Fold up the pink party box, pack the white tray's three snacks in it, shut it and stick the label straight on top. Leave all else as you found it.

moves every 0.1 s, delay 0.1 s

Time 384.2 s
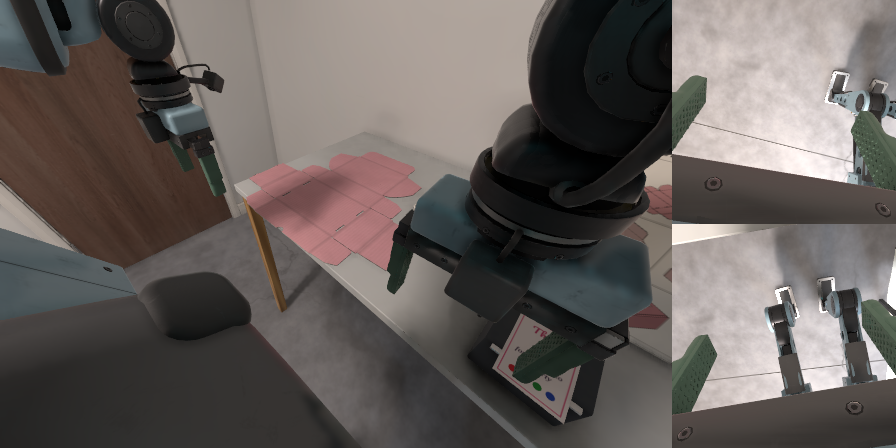C543 R529556277501600501574500433110e591516232 L442559345500600500573500432110e386494294 E542542

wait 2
R500501500
Re500498500 L500501500e500497502
Re501496499 Le499495503
Re501495499 Le499494503
Re501496499 Le499493503
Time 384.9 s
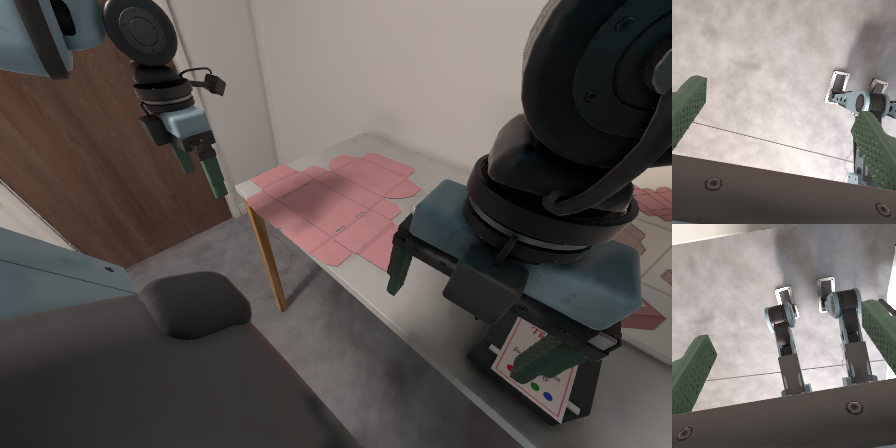C543 R529559278501600501574500433110e591517233 L442562346500600500573500432110e386495295 E542542

Re501494499 Le499492504
Re501493499 Le499491505
R500501500e501492499 Le499490505
R500501500e501491499 L500501499e499489506
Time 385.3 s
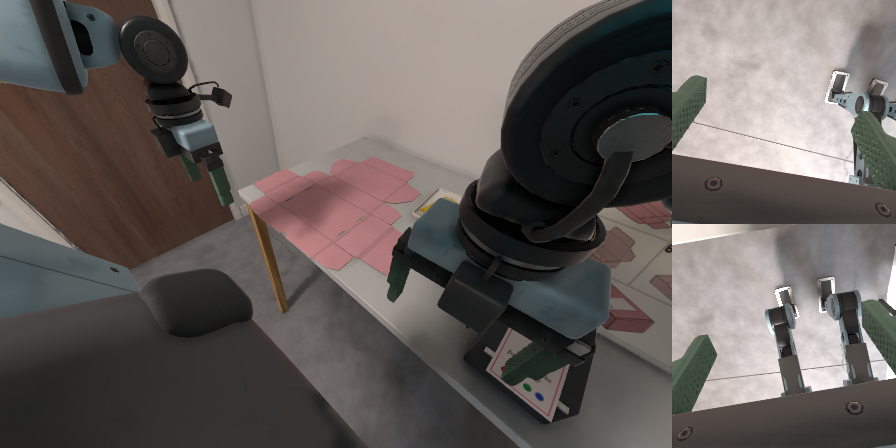C543 R530564278501600501574500433110e592519233 L443566347499600500573500432110e386497297 E542542

Re501491499 Le499488507
Re501490499 Le499488507
Re500490499 L501501500e499488508
R500501500e500489499 Le499488508
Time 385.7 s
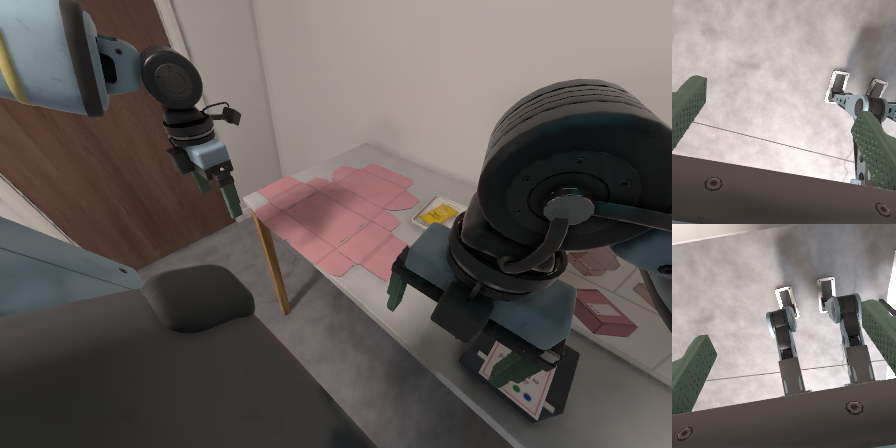C543 R532572280501600501574500433110e594523235 L445575348499600500573500432110e387500302 E542542

Re500488498 L500501500e499489508
Re499489498 Le499490508
Re499489498 Le498490508
Re498488498 L500500499e498490509
